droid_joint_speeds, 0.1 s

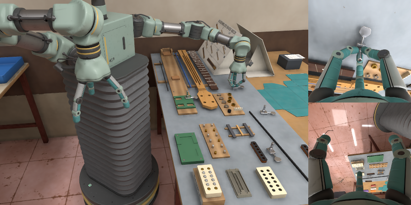R joints -16 122 29 109 -93 108 87, 377 -395 338, 0 0 -100, 0 100 0, 142, tips 0 -82 147, 71 41 147, -71 41 147. L joints 74 54 -81 61 -126 98 -28, 551 495 34, 0 0 -100, 100 -7 0, 8, tips 0 13 146, 10 -5 146, -11 -6 146. Torso joints 372. Base. Camera 831 -778 709, -47 69 -55, 84 55 -2

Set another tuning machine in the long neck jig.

[0.00, 0.00, 0.00, 0.00, 0.00, 0.00, 0.00, 0.00, 0.000, 0.000, 0.000, 0.000, 0.000, 0.000, 0.000, 0.000, 0.000, 0.12, 0.14, -0.06, 0.80, -0.14, 0.30, 0.53, 1.00, 0.000, 0.000, 0.000, 0.000, 0.000, 0.000, 0.000, 0.000, 0.000, 0.000, 0.000, 0.000, 0.00]
